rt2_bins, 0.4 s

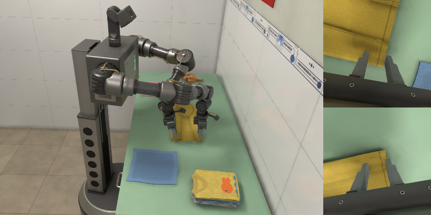R 552 -7 825, -1 0 -100, 18 -98 0, 35. L 407 -35 825, 29 6 -96, 18 -98 0, 35. Base. Camera 551 -1371 1838, -14 84 -53, 98 19 3

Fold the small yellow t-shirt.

0 128 128 114 128 128 128 174 130 129 116 128 128 128 174 128 128 128
